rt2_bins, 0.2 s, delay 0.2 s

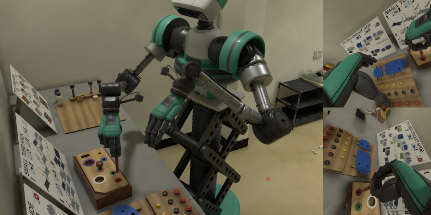R 530 63 193, 1 1 -100, 62 79 1, 14, tips 15 32 124, 24 60 126, 7 63 125, -10 43 56, -22 42 51. L 457 230 313, 0 0 -100, -100 0 0, 96, tips 15 12 123, 21 -106 124, 4 -106 125, -13 -107 122, -28 -104 102. Base. Camera 995 864 844, -57 -68 -46, -76 65 -1

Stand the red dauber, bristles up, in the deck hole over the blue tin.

0 130 130 116 118 139 128 254 128 128 128 128 128 128 128 128 128 128 128 128 128 128 128 128 128 128 128 128 128 0 128 128 128 128 128 128 128 128 128 128 128 128 128 128 128 128 128 128
